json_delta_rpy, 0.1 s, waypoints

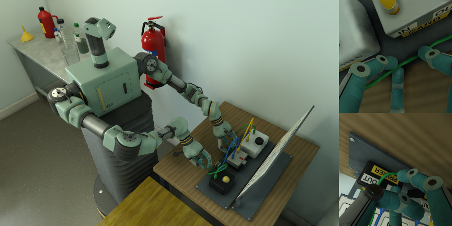R 517 179 849, 60 14 -79, -23 97 0, 25, tips 0 28 103, 10 6 147, -19 11 147. L 504 384 828, 53 15 -84, 22 -97 -3, 25, tips 0 45 147, 8 0 145, -8 0 144. Base. Camera 1003 -361 1890, -58 43 -69, 63 78 -4

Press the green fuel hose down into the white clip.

{"right": {"position": {"x": -29.7, "y": -15.3, "z": 26.2}, "rotation": {"roll": -0.3, "pitch": 0.5, "yaw": -0.5}, "thumb": {"thumb_x": 0.0, "thumb_y": -0.2, "thumb_z": -0.9}, "index": {"index_x": 0.7, "index_y": -0.3, "index_z": 0.3}, "middle": {"middle_x": -0.1, "middle_y": 0.2, "middle_z": 0.0}}, "left": {"position": {"x": 0.7, "y": -0.9, "z": -0.3}, "rotation": {"roll": 0.1, "pitch": 0.0, "yaw": -0.8}, "grip": 0.08, "index": {"index_x": -6.8, "index_y": -0.4, "index_z": -2.4}, "middle": {"middle_x": 6.8, "middle_y": -0.5, "middle_z": -2.3}}, "base": {"forward": 0.0, "left": 0.1, "turn_left": 0.0}}
